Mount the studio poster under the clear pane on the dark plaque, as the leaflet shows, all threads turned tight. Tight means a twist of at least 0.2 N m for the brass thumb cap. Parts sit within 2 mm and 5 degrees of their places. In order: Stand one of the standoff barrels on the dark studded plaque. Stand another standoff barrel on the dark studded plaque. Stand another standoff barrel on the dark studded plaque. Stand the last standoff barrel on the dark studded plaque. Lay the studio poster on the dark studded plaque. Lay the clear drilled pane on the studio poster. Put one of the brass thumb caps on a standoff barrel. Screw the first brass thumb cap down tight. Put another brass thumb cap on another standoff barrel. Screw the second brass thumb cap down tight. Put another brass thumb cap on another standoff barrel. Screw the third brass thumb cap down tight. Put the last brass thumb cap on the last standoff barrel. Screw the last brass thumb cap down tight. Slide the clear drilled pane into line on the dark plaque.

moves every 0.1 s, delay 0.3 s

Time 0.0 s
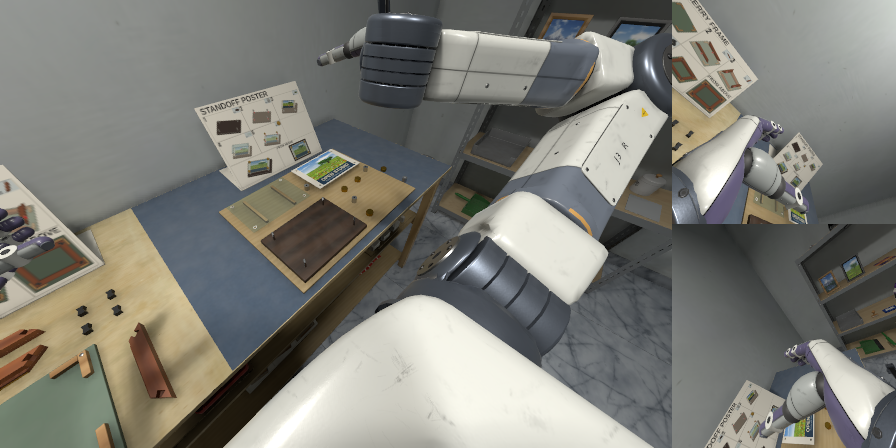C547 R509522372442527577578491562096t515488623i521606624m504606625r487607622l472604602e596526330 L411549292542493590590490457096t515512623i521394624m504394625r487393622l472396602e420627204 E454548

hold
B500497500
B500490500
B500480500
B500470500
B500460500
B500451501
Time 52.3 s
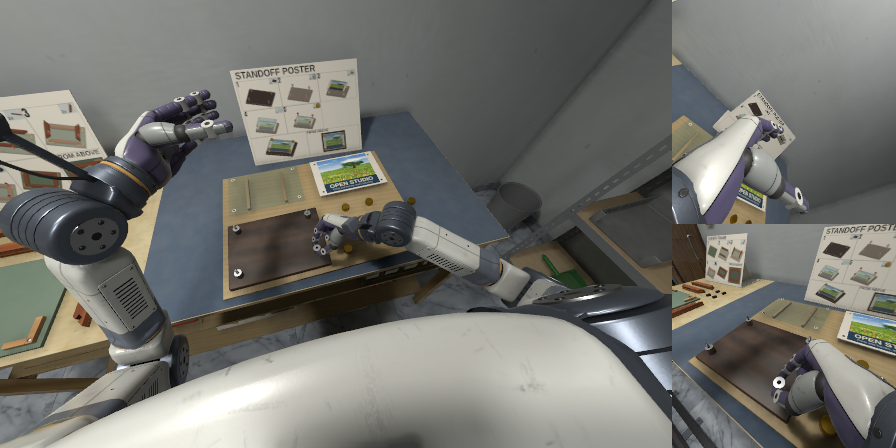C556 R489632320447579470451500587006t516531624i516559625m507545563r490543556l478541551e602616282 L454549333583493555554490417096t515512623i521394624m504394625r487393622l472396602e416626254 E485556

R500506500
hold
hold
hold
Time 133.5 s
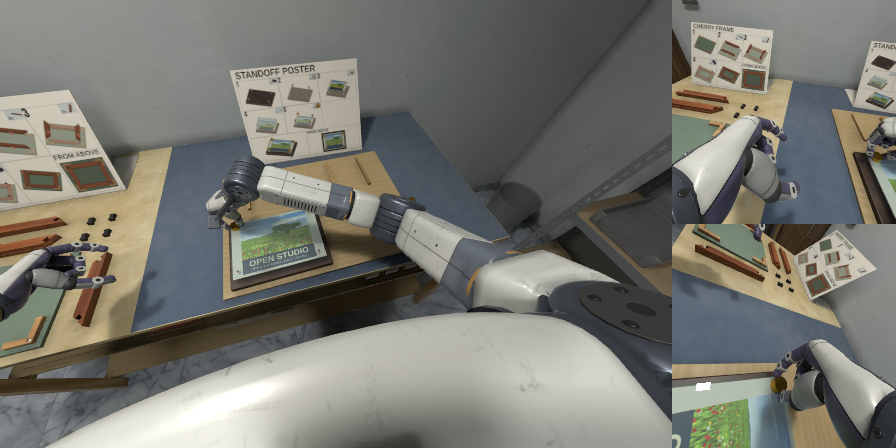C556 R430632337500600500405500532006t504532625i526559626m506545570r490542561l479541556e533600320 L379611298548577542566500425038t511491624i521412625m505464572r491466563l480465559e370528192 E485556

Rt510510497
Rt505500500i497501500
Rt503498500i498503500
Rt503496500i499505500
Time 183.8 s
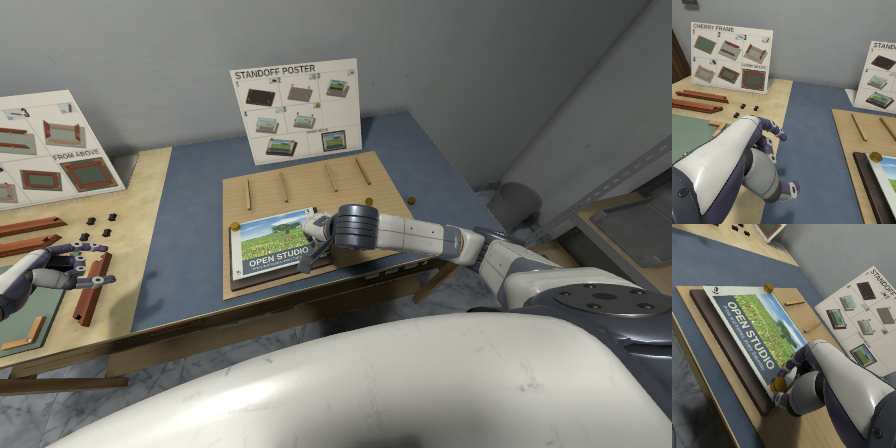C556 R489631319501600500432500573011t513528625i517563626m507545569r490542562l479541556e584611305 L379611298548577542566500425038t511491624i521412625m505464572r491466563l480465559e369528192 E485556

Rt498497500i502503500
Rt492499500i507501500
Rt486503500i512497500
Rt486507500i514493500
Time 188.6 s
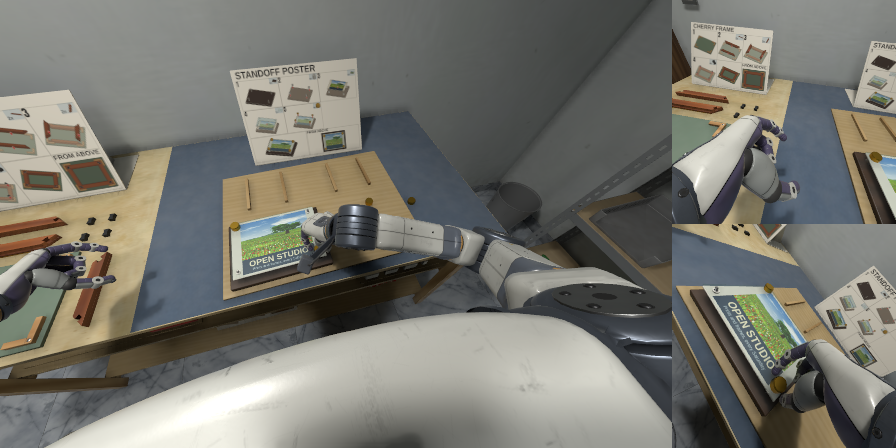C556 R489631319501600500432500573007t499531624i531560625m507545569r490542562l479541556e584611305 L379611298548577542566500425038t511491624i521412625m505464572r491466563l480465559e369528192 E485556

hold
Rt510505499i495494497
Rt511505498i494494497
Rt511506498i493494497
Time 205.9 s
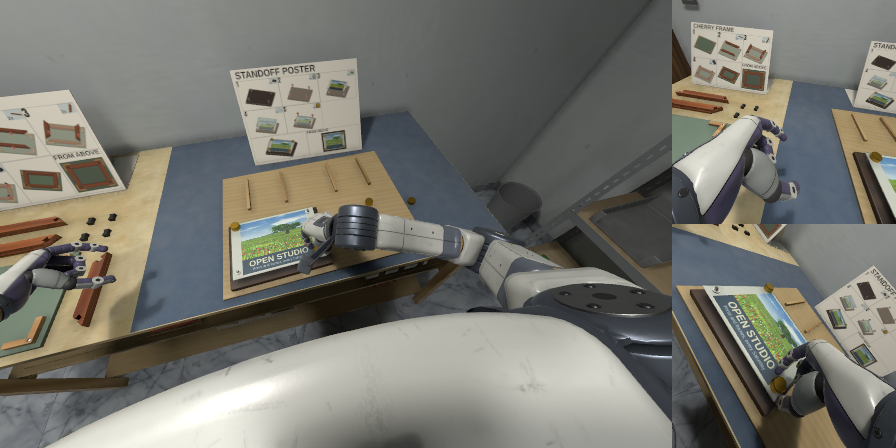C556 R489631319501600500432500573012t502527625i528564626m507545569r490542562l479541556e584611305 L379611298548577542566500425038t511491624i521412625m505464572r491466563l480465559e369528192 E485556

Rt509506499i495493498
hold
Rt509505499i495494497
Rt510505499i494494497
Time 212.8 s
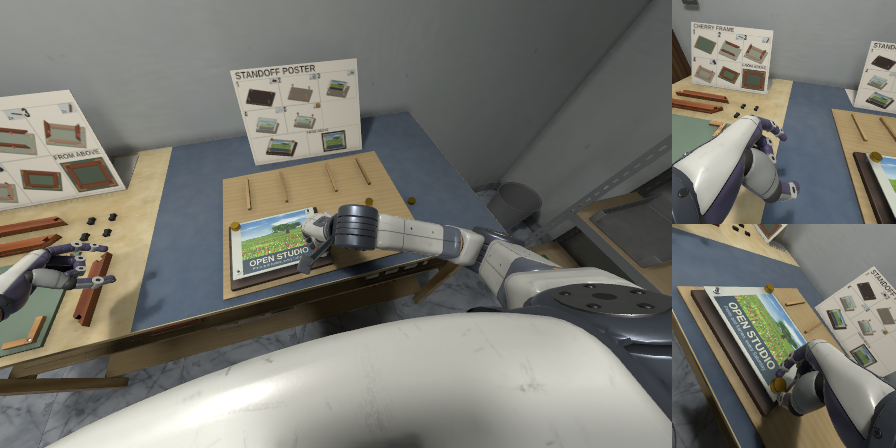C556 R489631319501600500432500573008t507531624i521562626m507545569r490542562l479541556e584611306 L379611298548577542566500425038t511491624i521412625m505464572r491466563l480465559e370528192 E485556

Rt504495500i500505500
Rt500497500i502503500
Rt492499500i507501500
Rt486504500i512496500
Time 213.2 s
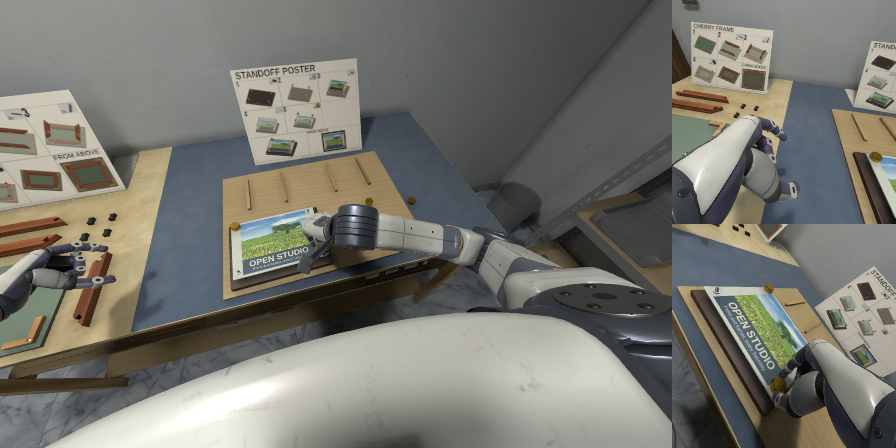C556 R489631319501600500432500573013t513527624i515565626m507545569r490542562l479541556e584611306 L379611299548577542566500425038t511491624i521412625m505464572r491466563l480465559e370528192 E485556

Rt486507500i514493500
Rt492508500i509492500
Rt499509500i501492499
Rt506510499i495490497
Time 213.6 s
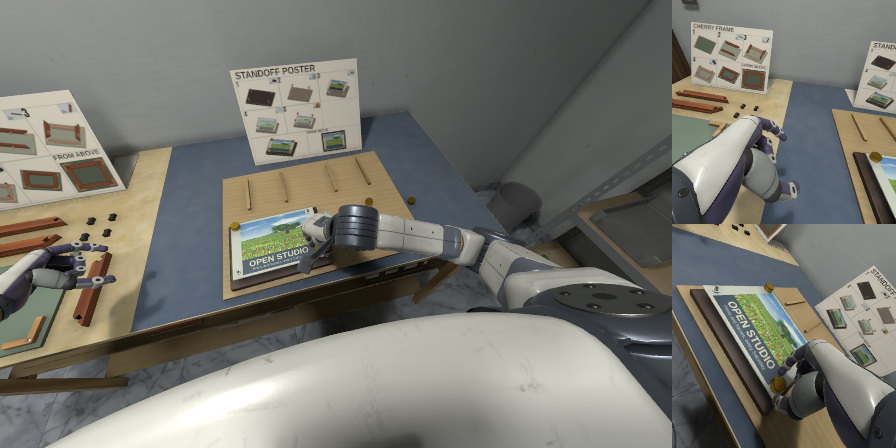C556 R489631319501600500432500573016t508525624i522567626m507545569r490542562l479541556e584611305 L379611298548577542566500425038t511491624i521412625m505464572r491466563l480465559e370528192 E485556

Rt508510499i493490497
Rt509506500i495493498
hold
Rt509505499i495493497
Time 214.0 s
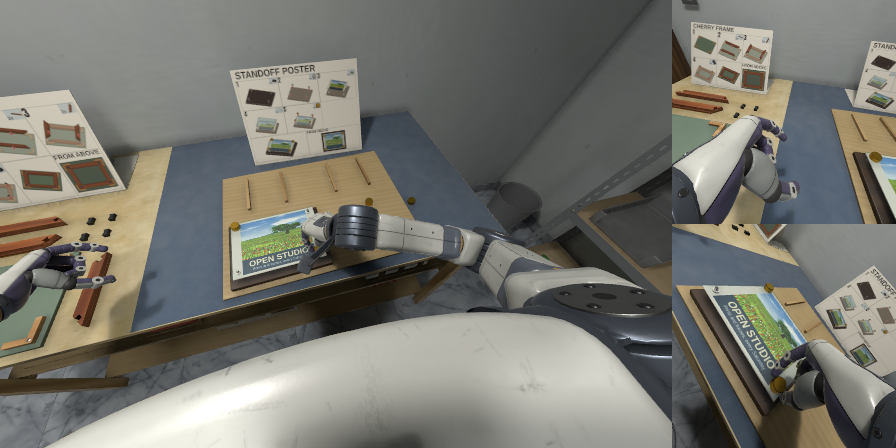C556 R489631319501600500432500573003t501534624i529558625m507545569r490542562l479541556e584611305 L379611298548577542566500425038t511491624i521412625m505464572r491466563l480465559e369528192 E485556

R500501500t510506498i494494497
Rt511505498i493494497
Rt513506498i494493497
Rt513507498i494492497
Rt513508498i495491497
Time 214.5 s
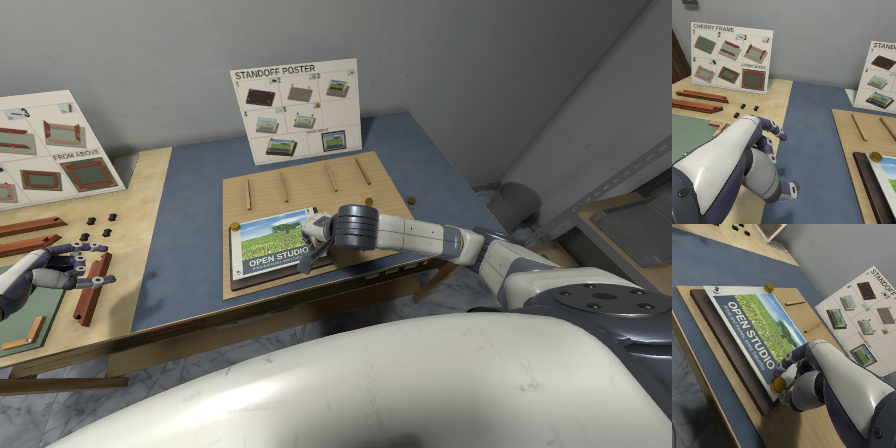C556 R489631319501600500432500573005t503533624i525560626m507545569r490542562l479541556e584611305 L379611298548577542566500425038t511491624i521412625m505464572r491466563l480465559e369528192 E485556

Rt512508498i497491497
Rt509506499i499493498
Rt507499500i499500499
Rt507494501i499505500
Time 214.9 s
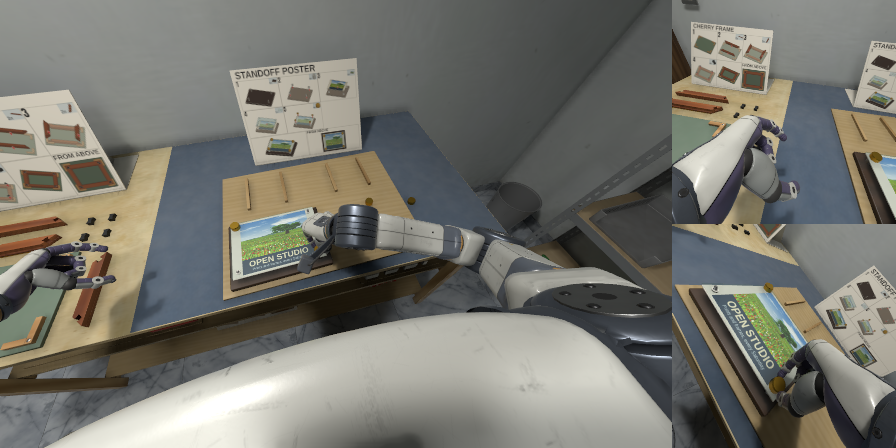C556 R489632319501600500432500573008t507531623i517562626m507545569r490542562l479541556e584611305 L379611298548577542566500425038t511491624i521412625m505464572r491466563l480465559e369528192 E485556

hold
hold
hold
hold
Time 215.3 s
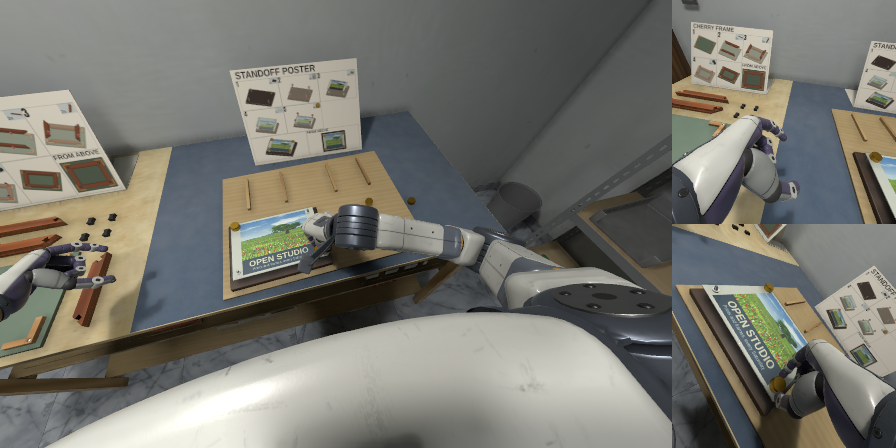C556 R489632319501600500432500573013t512527624i515565625m507545569r490542562l479541556e584611305 L379611298548577542566500425038t511491624i521412625m505464572r491466563l480465559e369528192 E485556

hold
Ri500501500m500500502r500499501
Rm499499504r500500502l500500502
hold
R501496501t500493500i500508500m499499503r500500502
R502488503l500499501
R507481510r500499501
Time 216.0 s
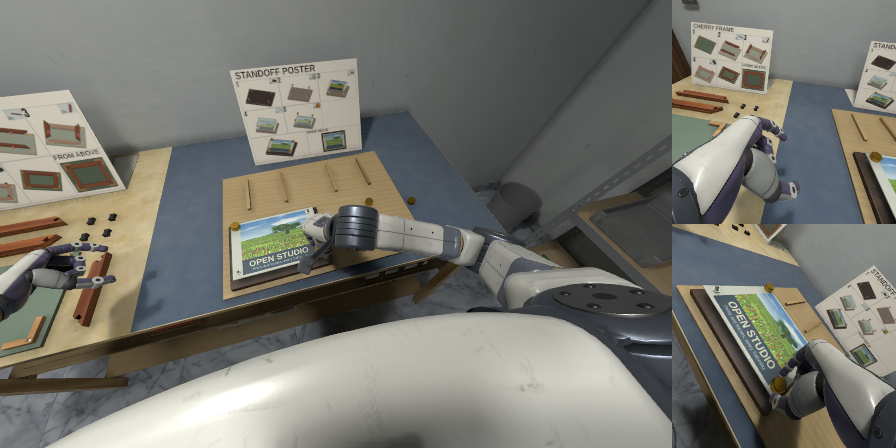C556 R489632319501600500432500573018t515524624i515568626m507545571r490542563l479541556e584611305 L379611298548577542566500425038t511491624i521412625m505464572r491466563l480465559e369528192 E485556

R517482522500501500500m500500501l500499501
R527488535500503500500r500499501
R533495542500506501500e534478498
R534498544500509501500
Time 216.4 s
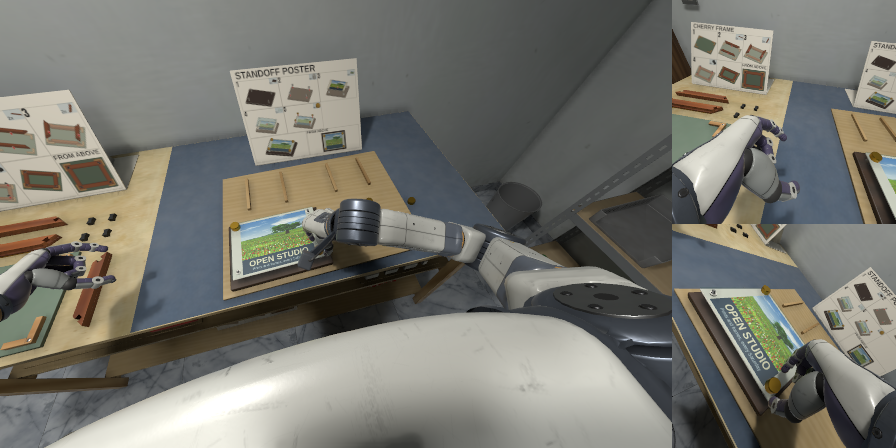C556 R490628321501600500432500573027t515518624i515576626m506544574r490541565l478540558e584610307 L379611298548577542566500425038t511491624i521412625m505464572r491466563l480465559e369528192 E485556

R534499544500510500500
R534500544500511500500
R533502544500512500500
R533506544500512500500
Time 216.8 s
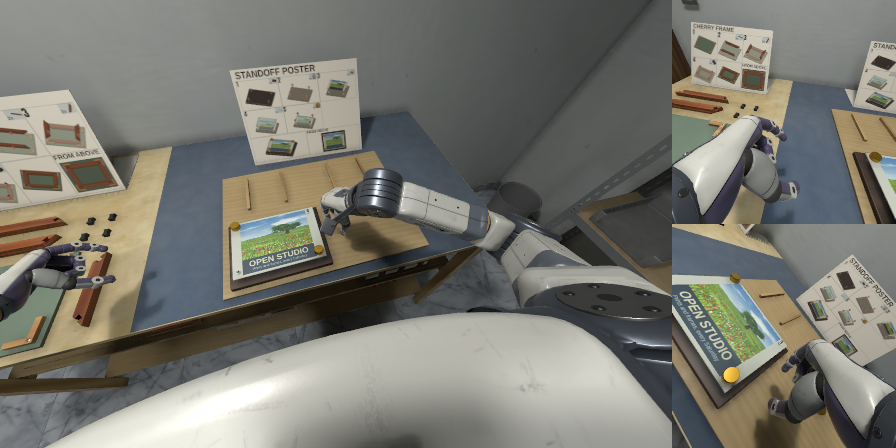C556 R502624336500600500438500578028t515517624i515576626m506544574r490541566l478540559e596602307 L379611298548577542566500425038t511491624i521412625m505464572r491466563l480465559e369528192 E485556

R532513542500511500500
R529520537500509500500
R524525531501508500500
R518525523501506500500
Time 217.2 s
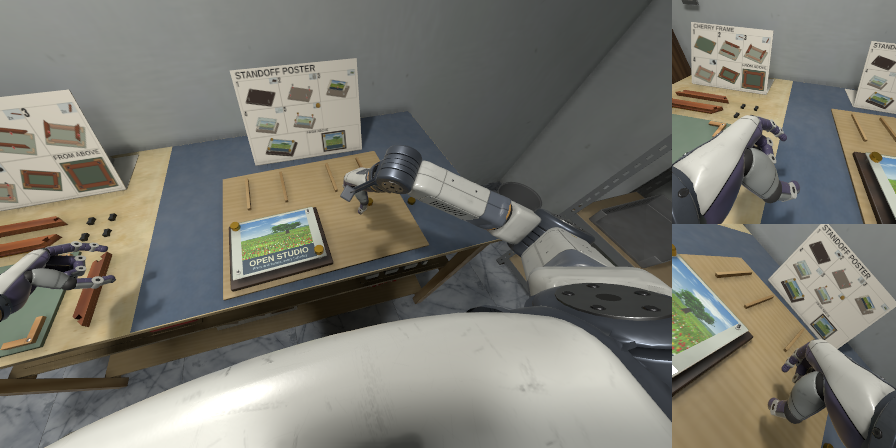C556 R515625353500600500451500587028t515517624i515577626m506544574r490541566l478540559e604597305 L379611298548577542566500425038t511491624i521412625m505464572r491466563l480465559e370528192 E485556

R512520515
R508513509
R504507505
R501503502
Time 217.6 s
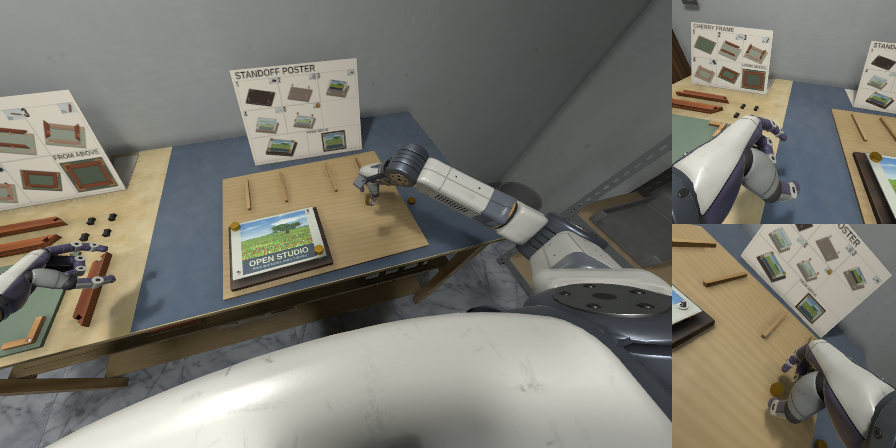C556 R525634366500600500460500592028t515517624i515577626m506544574r490541566l478540559e606597302 L379611298548577542566500425038t511491624i521412625m505464572r491466563l480465559e369528192 E485556

R500501501
hold
hold
hold
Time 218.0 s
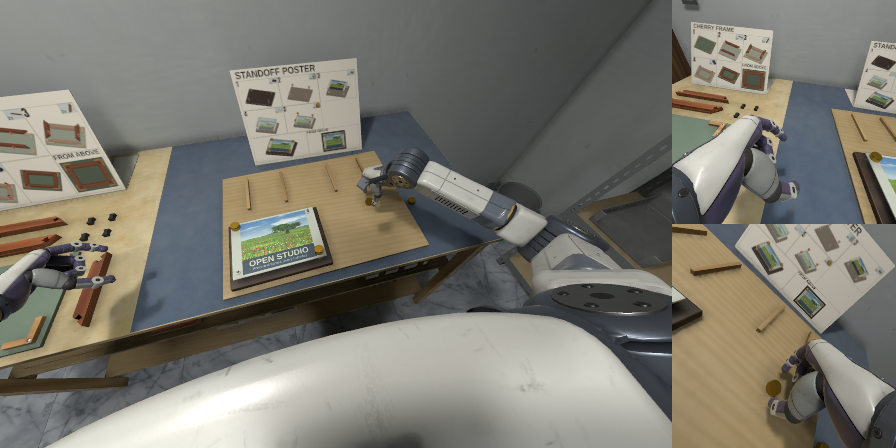C556 R527638369500600500461500592028t515517624i515577626m506544574r490540566l478540559e607597301 L379611298548577542566500425038t511491624i521412625m505464572r491466563l480465559e369528192 E485556

hold
R501504500t500505500i500494500
R502507500
R502510499t500505500
R501510499t500504500i500494500
R500509500t500504500i500494500
R500506500t500504500i500494500
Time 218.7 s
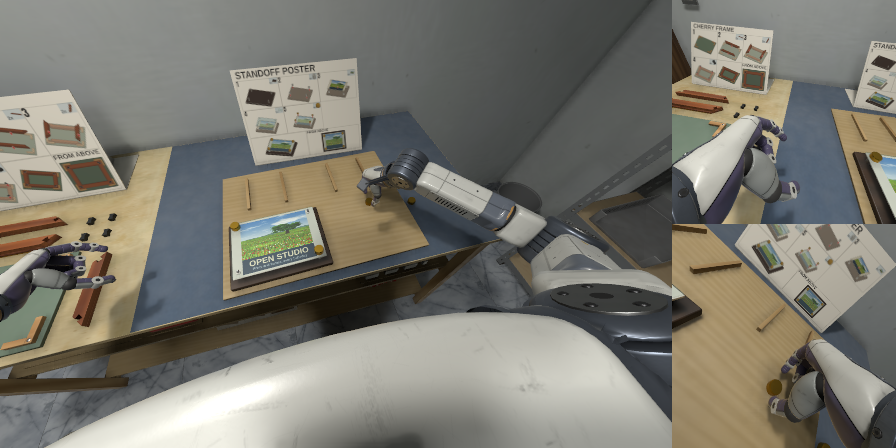C556 R528639369500600500461500592023t515520624i515573626m506544574r490541566l478540559e607598301 L379611298548577542566500425038t511491624i521412625m505464572r491466563l480465559e370528192 E485556

R500503500t500504500i500494500
Rt500504500i500494500
Rt499505500i500493500
Rt499500500i501491499
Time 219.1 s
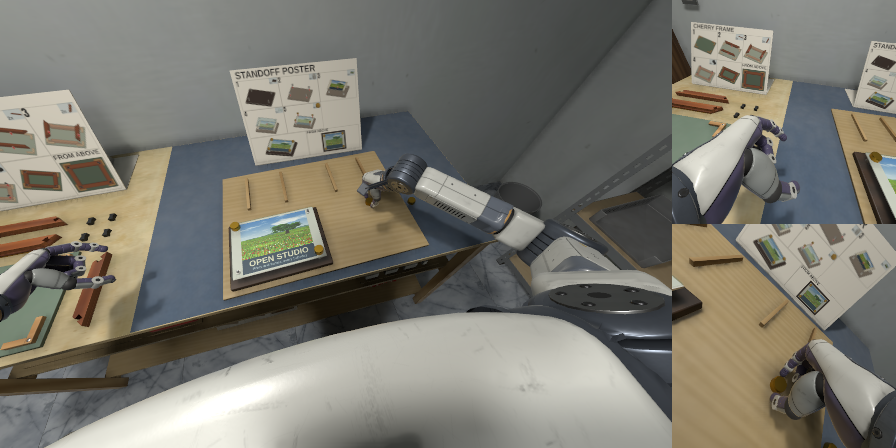C556 R528642369500600500461500592016t515525624i516566626m506544574r490541566l478540559e607599300 L379611298548577542566500425038t511491624i521412625m505464572r491466563l480465559e369528192 E485556

Rt500503499i501493498
Rt501508498i502490497m500500498r500500498l501500499
Rt502514496i502488495m500500497r500500497l501500497
Ri502487496
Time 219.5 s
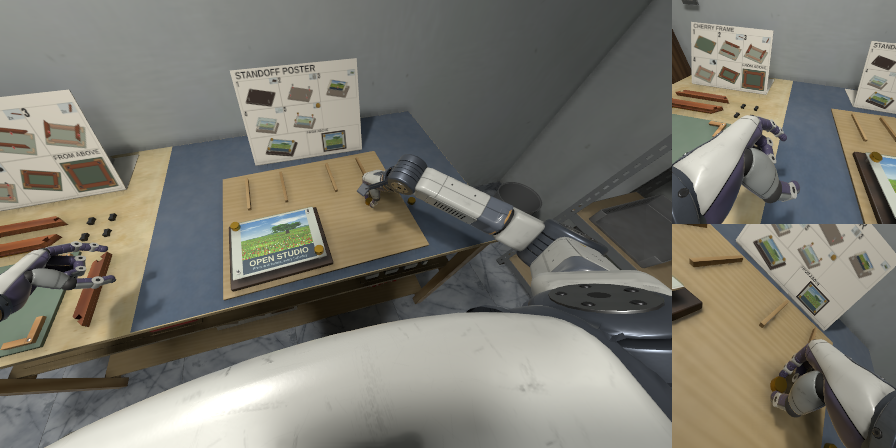C556 R528642369500600500461499592012t515527625i515564627m506544574r490540566l478540559e607599300 L379611298548577542566500425038t511491624i521412625m505464572r491466563l480465559e370528192 E485556

Rt501514497m500500497r500500497
R500496500t501512497i502486496m500500497r500500497l500500498
R500487500m500500497l500500498
R497473500m500500497r500500497l500501498
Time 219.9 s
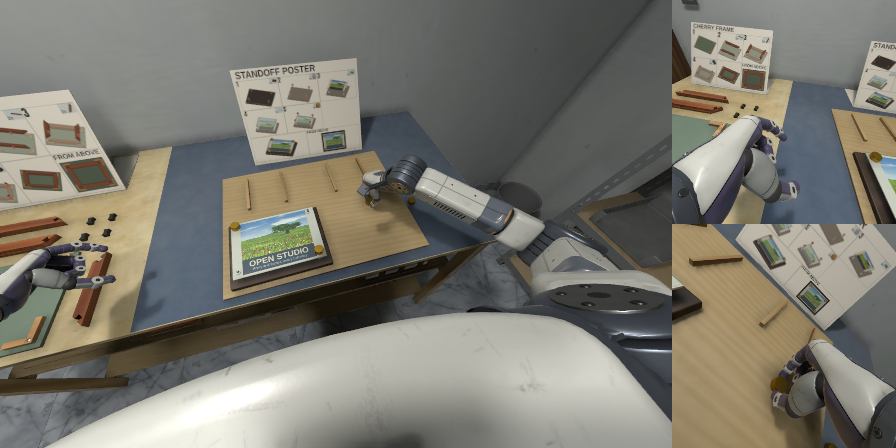C556 R528642369500600500461500592011t515528624i516563626m506544572r490540563l479540557e607599300 L379611298548577542566500425038t511491624i521412625m505464572r491466563l480465559e370528192 E485556

R491461498500498500500e498487513
R480460494500497500500m500500497r500501497l500501498
R466468490500496500500
R454482486499495500500m500500497l500501498
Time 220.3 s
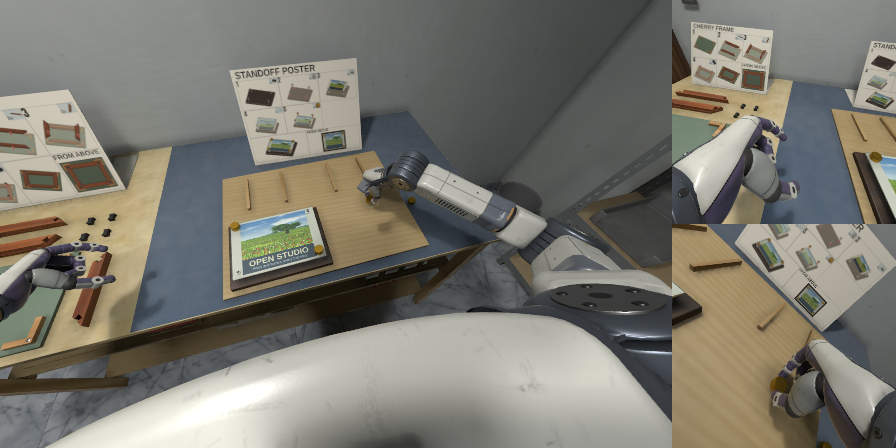C556 R528638368500600500461500592011t515528624i516562626m506544569r490540560l479540554e607597301 L379611298548577542566500425038t511491624i521412625m505464572r491466563l480465559e369528192 E485556

R450492485500494500500m500500497r499501498l500501498
R448498485500494500500
R448501484500495500500
R451503485500495500500
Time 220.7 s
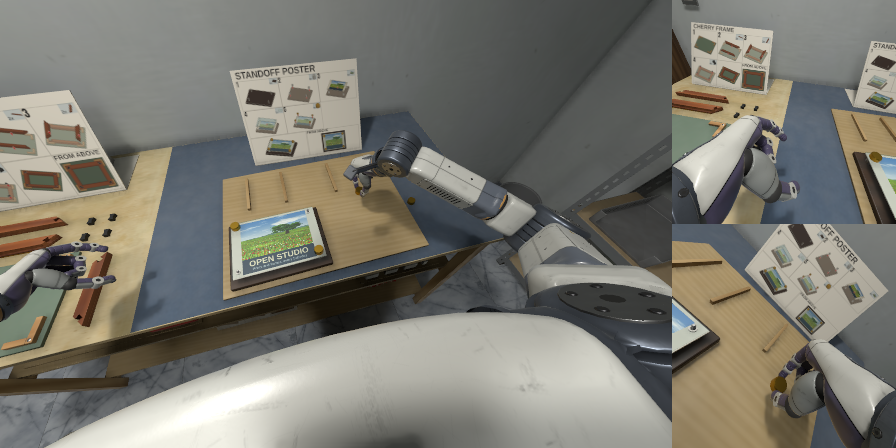C556 R516625365500600500457500590011t515528624i516562626m506544566r490541558l478541552e600597308 L379611299548577542566500425038t511491624i521412625m505464572r491466563l480465559e369528192 E485556

R458505487500496500500
R468505490
R479505493
R488503496
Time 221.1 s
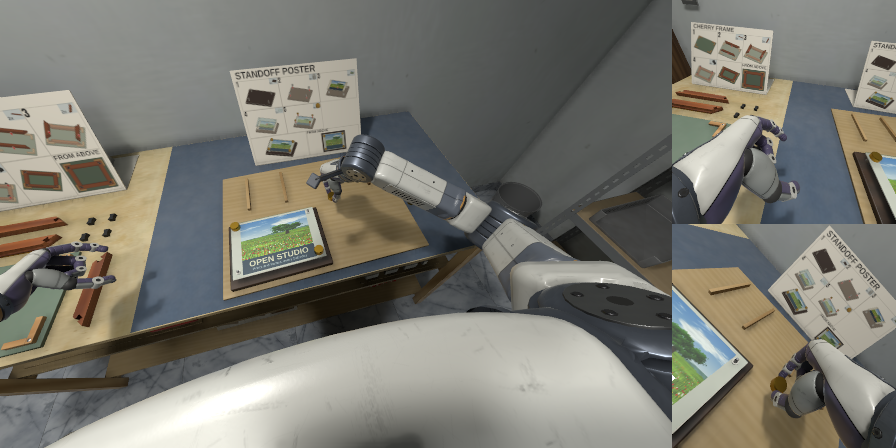C556 R495625359500600500450500587011t515528624i516562626m506544563r490542556l478542551e584602314 L379611298548577542566500425038t511491624i521412625m505464572r491466563l480465559e369528192 E485556

R493502498
hold
hold
R500500500
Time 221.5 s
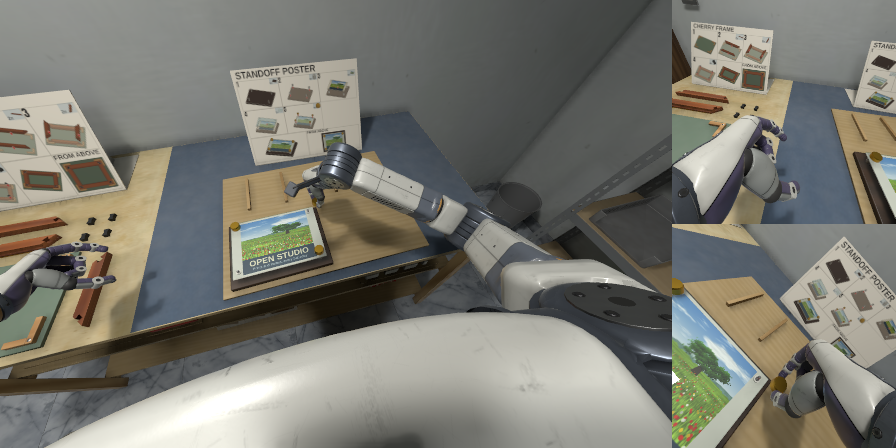C556 R486627356500600500448500586011t515528624i516562626m506544563r490542556l478542551e576605316 L380611298548577542566500425038t511491624i521412625m505464572r491466563l480465559e370528192 E485556

hold
Rt502513497i501487496m500501499r500501500
hold
hold
hold
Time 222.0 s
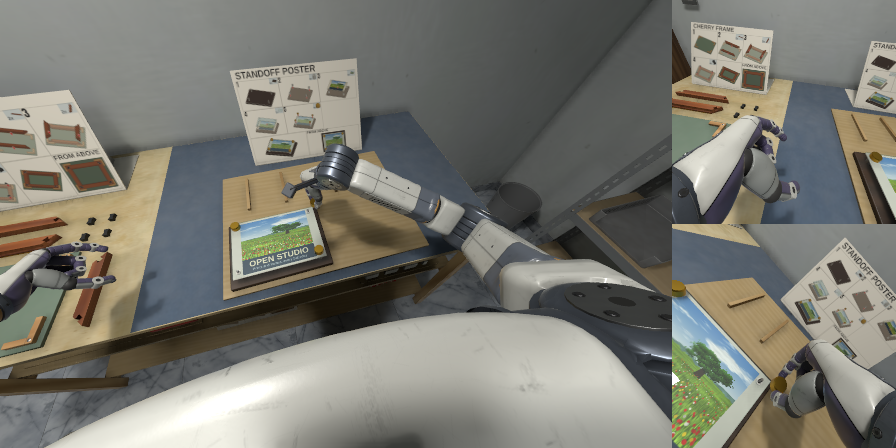C556 R485627356500600500448500586011t515528624i516562626m506544563r490542556l478542551e575605316 L379611298548577542566500425038t511491624i521412625m505464572r491466563l480465559e369528192 E485556

R495500497e498498503
R491500495
R488501493
R488502492
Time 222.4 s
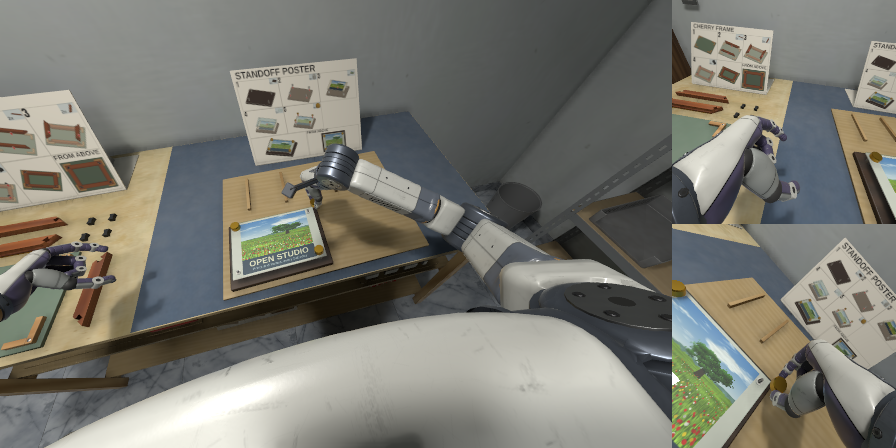C556 R485627356500600500448500586011t516528624i515562626m506545562r490543556l478542551e575605316 L379611298548577542566500425038t511491624i521412625m505464572r491466563l480465559e369528192 E485556

R491503494
R496504497
R499505500
R500506500
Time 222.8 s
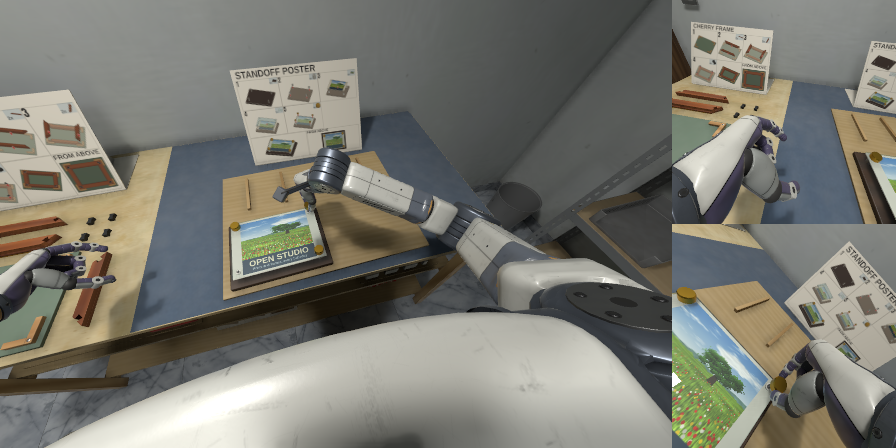C556 R480628353500600500448500586011t516528624i515562626m506545562r490543556l478542551e572605317 L379611298548577542566500425038t511491624i521412625m505464572r491466563l480465559e370528192 E485556

R500506500
R500505500
R500503500
R500502500
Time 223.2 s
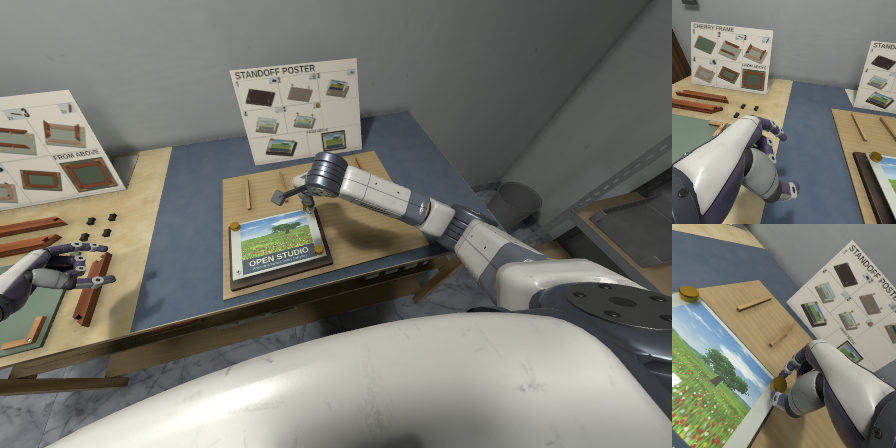C556 R480630352500600500448500586011t516528624i515562626m506545562r490543556l478542551e571606316 L379611298548577542566500425038t511491624i521412625m505464572r491466563l480465559e369528192 E485556

hold
hold
Rt500504499i501496499m500500501r500500501l500500501
Rt500496500i500504500m500500502r500499502
Rt498495500i501505500m500500503r500499503l500499502
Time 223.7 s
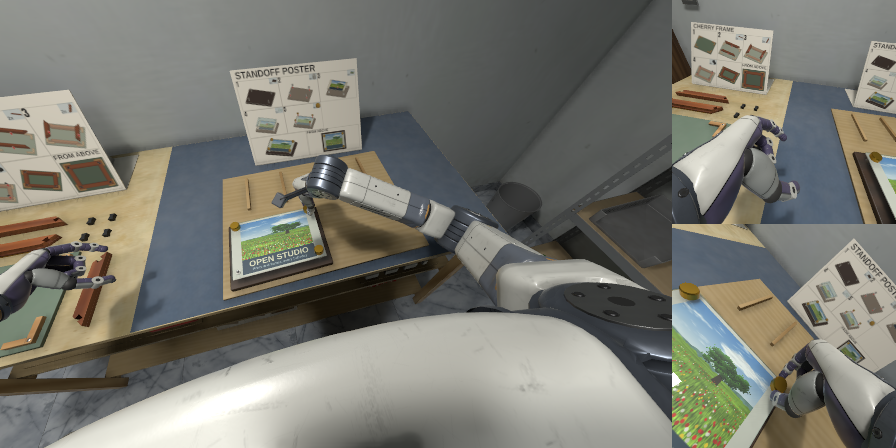C556 R480631352500600500448500586011t516528624i515562626m506545562r490543556l478542551e571607316 L379611298548577542566500425038t511491624i521412625m505464572r491466563l480465559e369528192 E485556

Rt493497500i506503500l501499502
Rt488501500i512499500m500500503r500500502l501499502
Rt485506500i514494500r500500502
Rt490508500i510493500l500500501
Rt497509500i502492499m500500501l500500501
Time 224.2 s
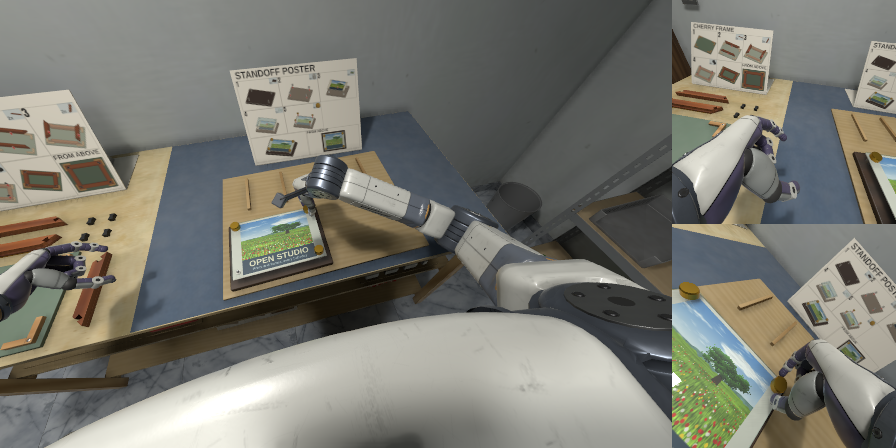C556 R480631352500600500448500586018t512523625i519566626m506545565r490542559l478541553e571607315 L379611298548577542566500425038t511491624i521412625m505464572r491466563l480465559e370528192 E485556

Rt505510499i496490498r500500501
Rt508511499i494489497m500500501
Rt509507500i495492498l501500501
Rt509506500r500500501
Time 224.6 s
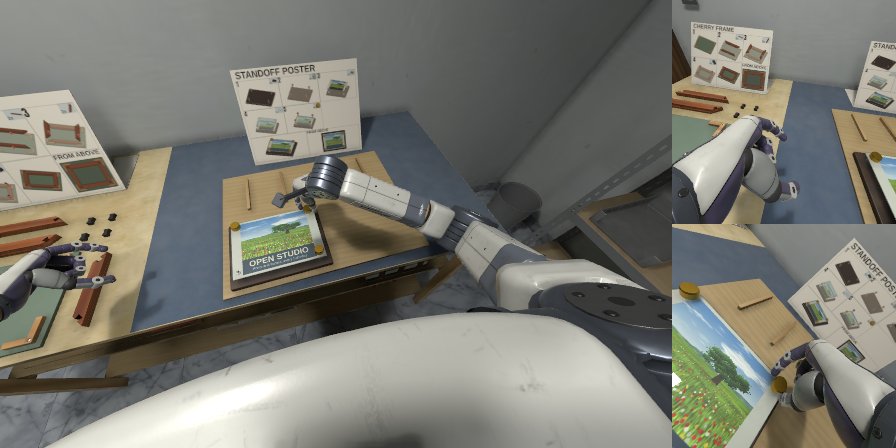C556 R480631352500600500448500586005t501532625i530558626m506545567r490541561l478541555e571607316 L379611298548577542566500425038t511491624i521412625m505464572r491466563l480465559e370528192 E485556

Rt510506499i495493497
Rt510506498i494493497m500500501
Rt511506498i493493497
Rt511507498i493493497
Rt511509498i494492497
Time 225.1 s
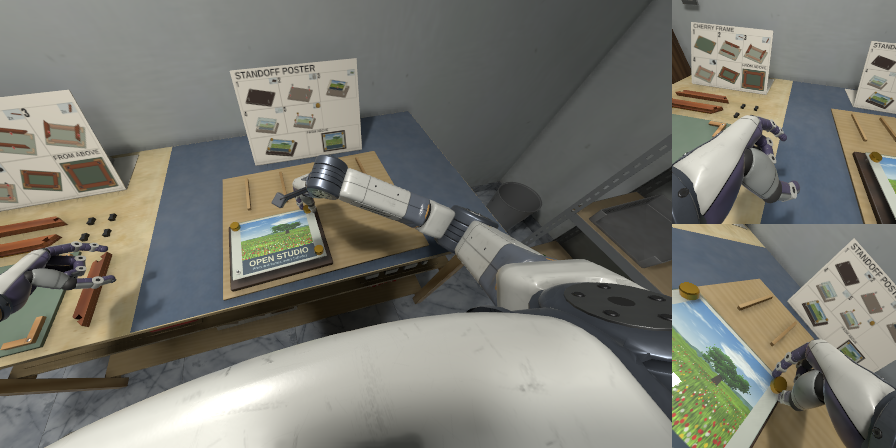C556 R480631353500600500448500586005t504532625i527558626m506545568r490541562l479541556e571607316 L379611298548577542566500425038t511491624i521412625m505464572r491466563l480465559e369528192 E485556

Rt510510498i495491497
Rt508511497
Rt504499499i498501499
Rt502496499i499504499
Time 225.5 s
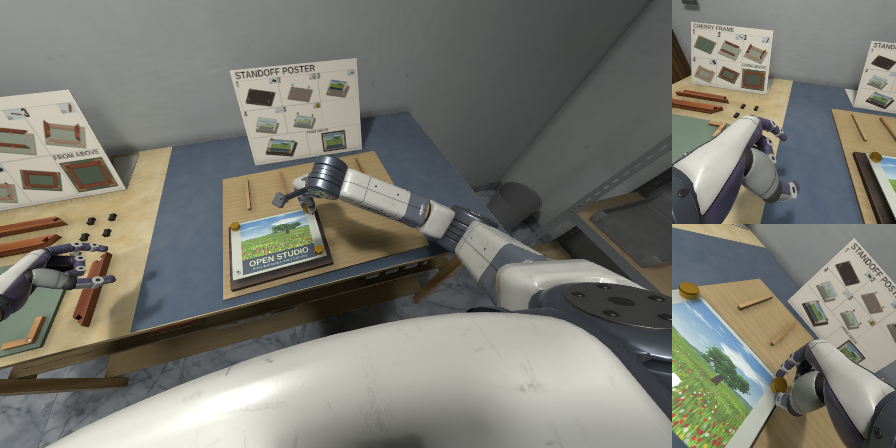C556 R480631352500600500448500586011t511528625i520562626m506545569r490542562l479541556e571607315 L379611298548577542566500425038t511491624i521412625m505464572r491466563l480465559e370528192 E485556

Rt500496500i500504500
Rt496497500i504503500
Rt490501500i510500500
Rt486505500i514495500
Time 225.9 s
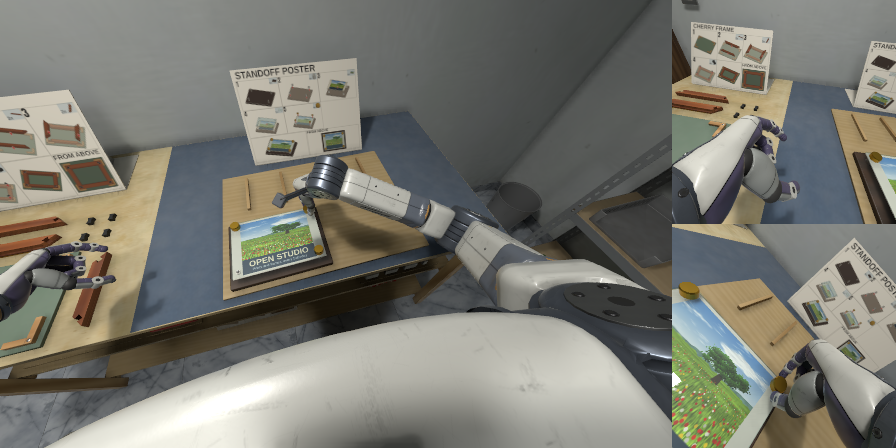C556 R480631352500600500448500586014t516526625i515564626m506545569r490542562l479541556e571607315 L379611298548577542566500425038t511491624i521412625m505464572r491466563l480465559e369528192 E485556

Rt487507500i513493500
Rt494508500i506492500
Rt502509500i498491499
Rt507511499i493489498
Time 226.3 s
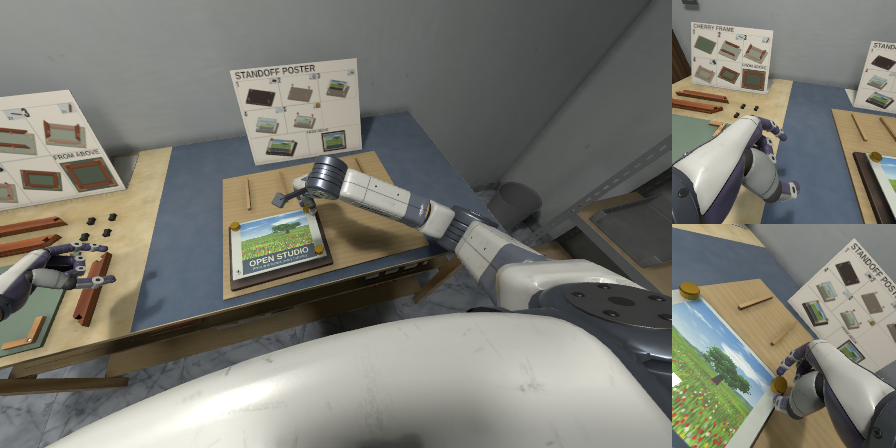C556 R480631352500600500448500586015t507525625i525565626m506545569r490542562l479541556e571607316 L379611298548577542566500425038t511491624i521412625m505464572r491466563l480465559e370528192 E485556

Rt509507500
hold
Rt509506499i495493497
Rt509506499i494493497
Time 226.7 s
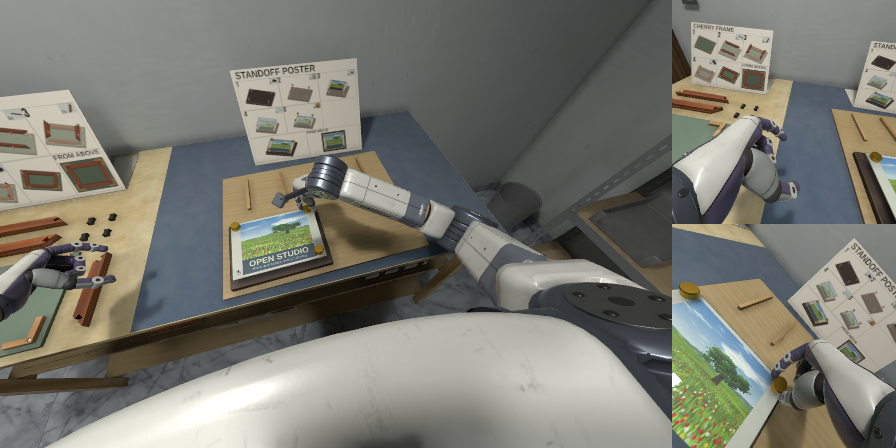C556 R480631352500600500448500586004t502532625i529557626m506545569r490542562l479541556e571607316 L379611298548577542566500425038t511491624i521412625m505464572r491466563l480465559e370528192 E485556

Rt511506498i494494497
Rt511507498i493493497
Rt512508497i494492496
Ri494491496
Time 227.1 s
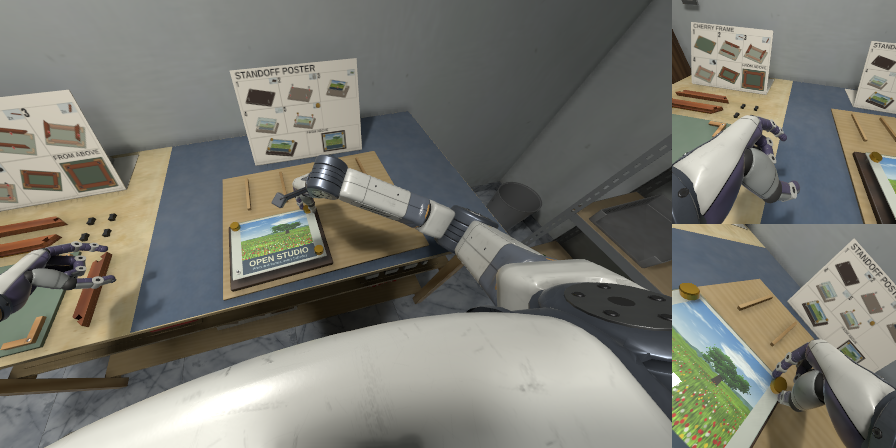C556 R480631352500600500448500585006t504531625i526559626m506545569r490542562l479541556e571607315 L379611298548577542566500425038t511491624i521412625m505464572r491466563l480465559e369528192 E485556

Rt509510497i496490497
Rt504500500i497500500
Rt502498500i499503500
Rt501496500i500504500
